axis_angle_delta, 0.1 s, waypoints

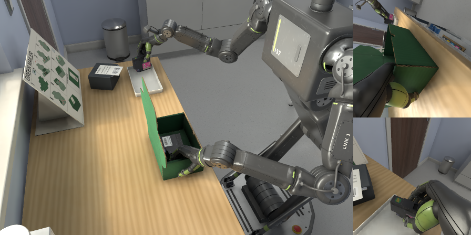R 471 -594 871, 42 13 -90, 29 -96 0, 34, tips 15 22 124, 21 72 125, 4 72 125, -12 73 122, -27 75 109. L 493 104 824, 56 -1 -83, 1 100 -1, 5, tips 14 -38 124, 21 -57 124, 4 -58 125, -13 -57 122, -28 -58 109. Base. Camera 684 717 1641, -21 -72 -66, -96 29 -1

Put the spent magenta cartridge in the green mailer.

right position: 0.0 0.1 0.0; rotation: 0.62 0.78 0.02 0.5; gripper: 3.5; thumb: 0.0 0.0 0.0; index: 0.0 0.0 0.0; middle: 0.0 0.0 0.0; ring: 0.0 0.1 0.0; little: 0.0 0.0 0.0
left position: 0.0 0.1 -0.7; rotation: -0.02 -0.99 -0.15 0.7; gripper: 0.0; thumb: 0.2 -1.7 -0.7; index: 0.0 0.4 -0.2; middle: 0.0 0.4 -0.2; ring: 0.0 0.3 -0.1; little: 0.0 0.1 0.0
base: 0.0 0.0 0.0
